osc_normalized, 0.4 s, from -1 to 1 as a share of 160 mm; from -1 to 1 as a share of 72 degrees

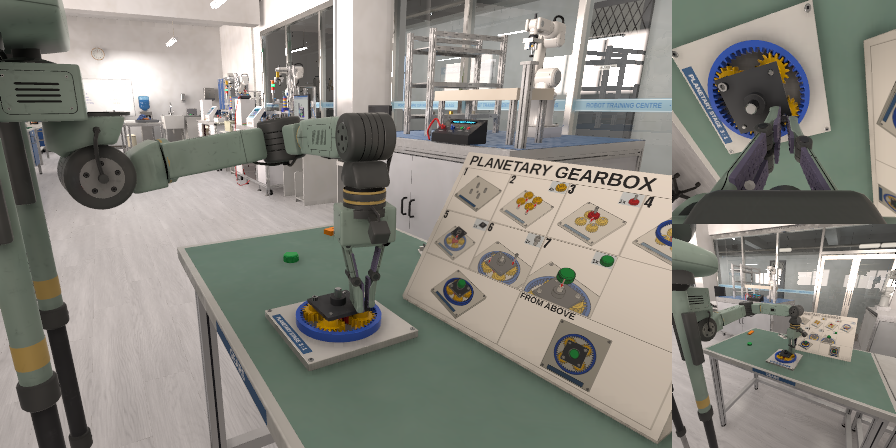R 567 -342 63, 0 0 -100, 96 -29 0, 8. Base. Camera 233 -858 354, 47 84 -27, 87 -49 0

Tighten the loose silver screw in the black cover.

[-0.023, 0.020, -0.001, -0.001, -0.001, -0.635, 0.70, 0.000, 0.000, 0.000]
